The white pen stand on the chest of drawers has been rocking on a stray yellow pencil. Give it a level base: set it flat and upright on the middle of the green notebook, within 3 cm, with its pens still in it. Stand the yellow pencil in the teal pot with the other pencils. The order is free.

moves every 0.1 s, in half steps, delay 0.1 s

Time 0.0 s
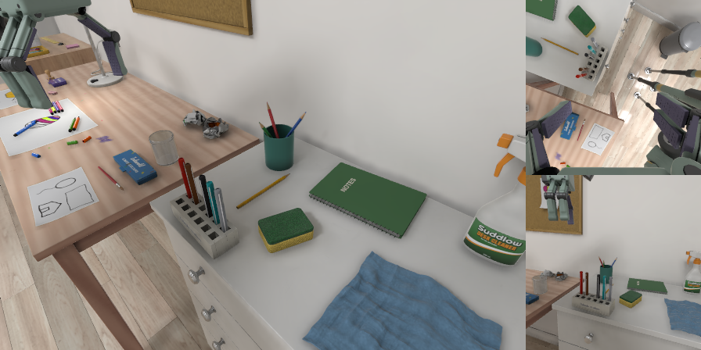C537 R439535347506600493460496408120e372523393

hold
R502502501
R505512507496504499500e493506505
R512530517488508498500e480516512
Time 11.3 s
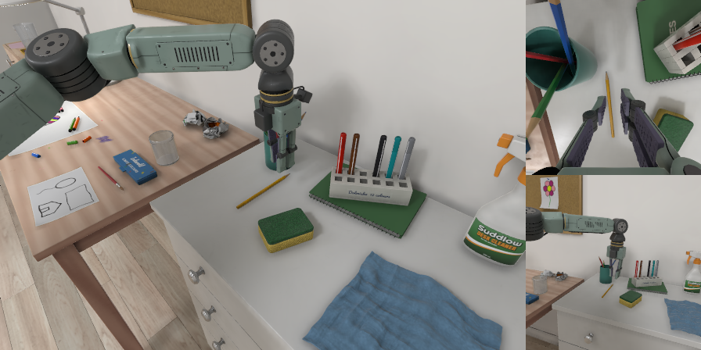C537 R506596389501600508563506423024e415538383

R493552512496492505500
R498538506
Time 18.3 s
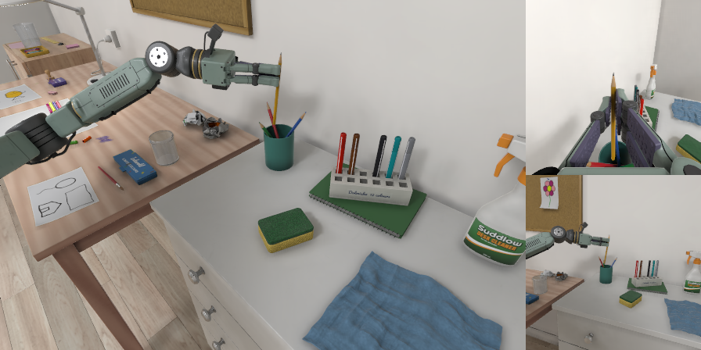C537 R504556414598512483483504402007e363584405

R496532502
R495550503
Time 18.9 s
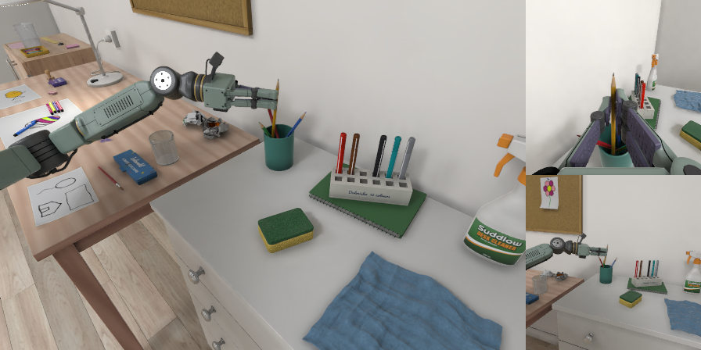C537 R502571415598512483483504402007e360593403

R495554503
R496538502
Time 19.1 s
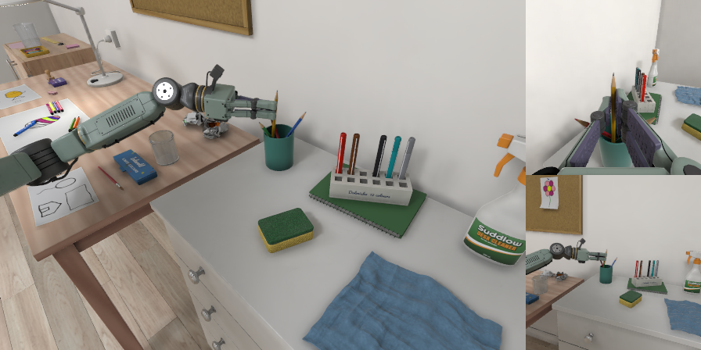C537 R501578415598512483483505402007e359598401

R496526502500500500514
R499512502
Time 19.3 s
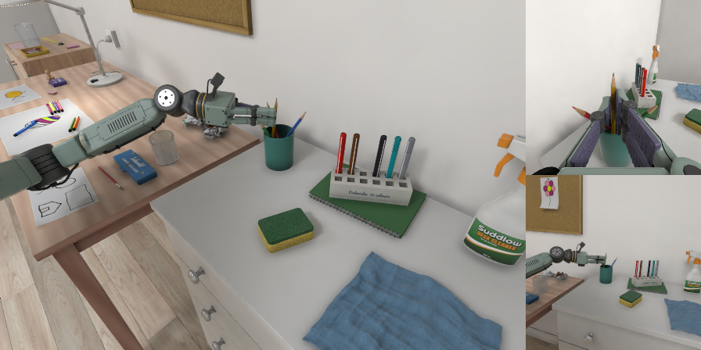C537 R501581415598512483483504402007e359601400

hold
R500500500
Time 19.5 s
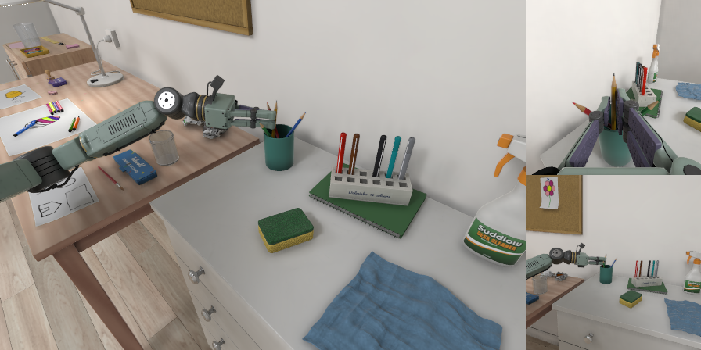C537 R501583415598512483483504402013e358603399

hold
hold
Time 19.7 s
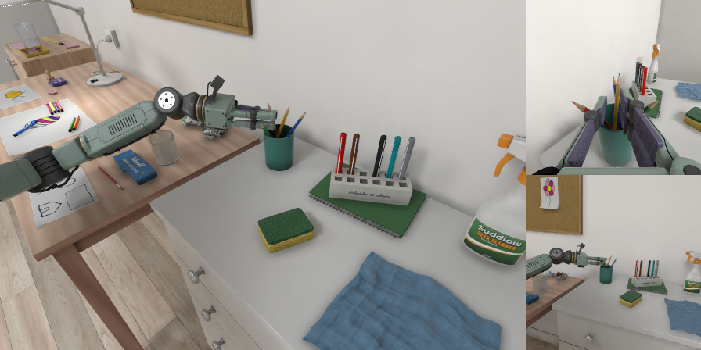C537 R501583415598512483483504402021e359603399

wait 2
R485494503
R466484506500500503500
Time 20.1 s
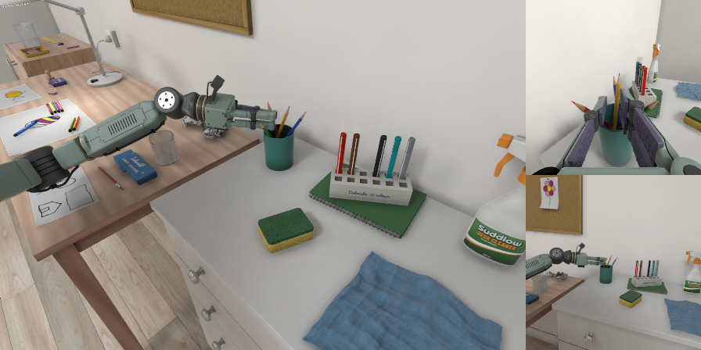C537 R501583415598512483483504402021e358603399

R454460509500500510500
R455436507499500517539
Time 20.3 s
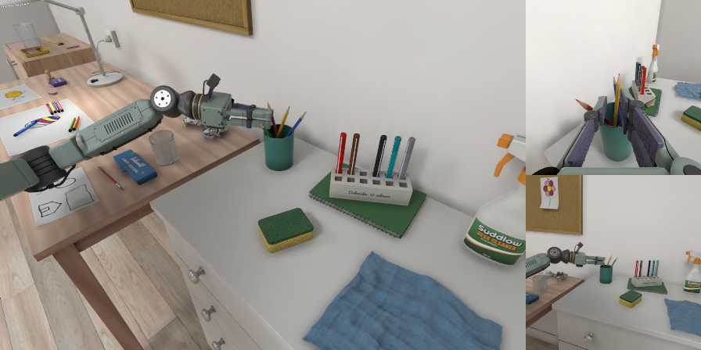C537 R497581416598513484483504402021e355602400

R466418506499500523500
R480416502500500526500
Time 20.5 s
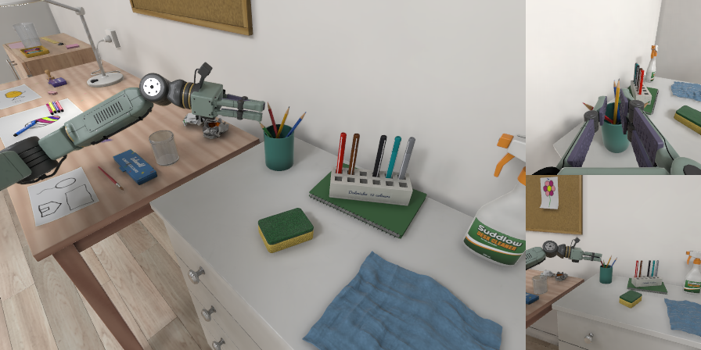C537 R492574417597518484483503402021e352594402

R492432501500500518500
R497454500500500510500
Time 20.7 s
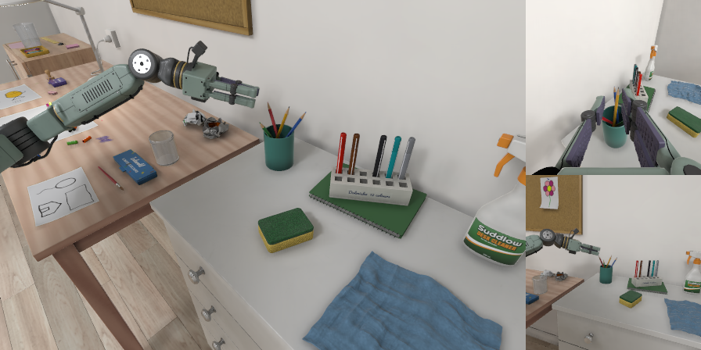C537 R490565417595527484483501401031e351582404

R502480501
hold
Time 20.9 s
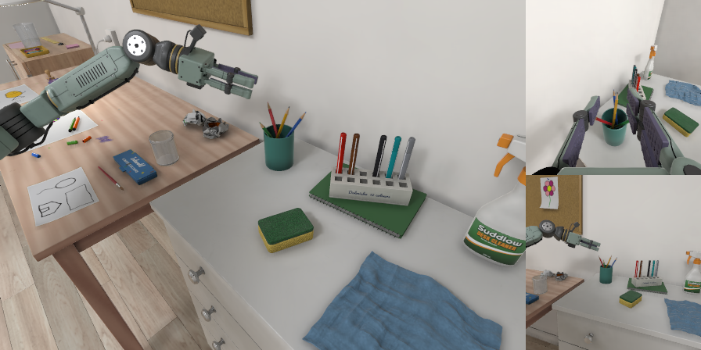C537 R489560417594531484483500401048e352576405

R500500500
hold
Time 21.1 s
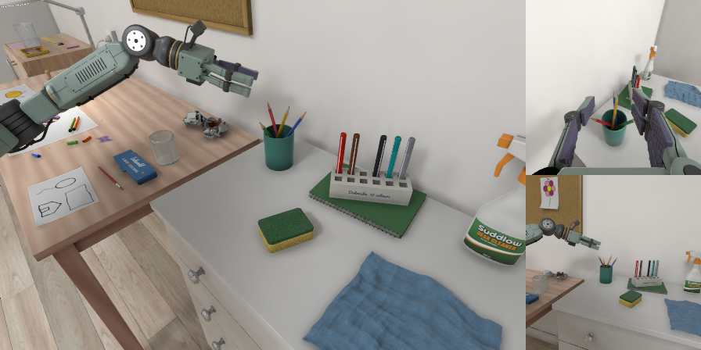C537 R490559417593532484483500402060e352575405

hold
hold
